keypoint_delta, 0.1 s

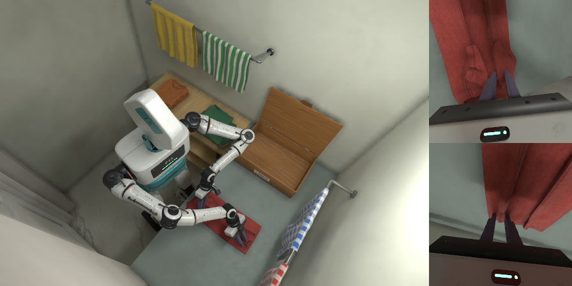R 226 1472 248, 38 82 -43, 60 15 79, 24. L -11 1469 436, -13 90 -42, -55 -42 -73, 24. Base. Camera 2303, 4 86 51, 100 -5 0

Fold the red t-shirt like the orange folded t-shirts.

R501500501503501505503499505 L498496498507509510508504511 B500500500
